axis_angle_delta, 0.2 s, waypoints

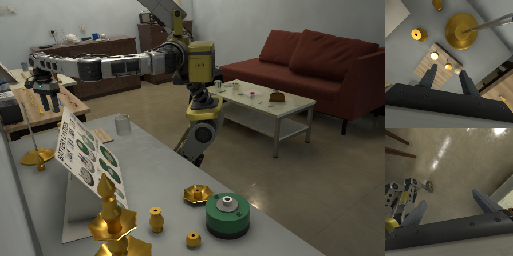R 160 -554 275, 0 0 -100, 0 -100 0, 110. L 552 305 194, 0 0 -100, 94 -35 0, 54. Base. Camera -257 1426 614, 16 -90 -41, -99 -15 -6

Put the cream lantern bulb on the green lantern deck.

right position: 0.0 0.0 0.0
left position: 1.6 -2.8 -3.0; rotation: 0.00 0.00 1.00 18.5
base: 0.0 0.0 0.0
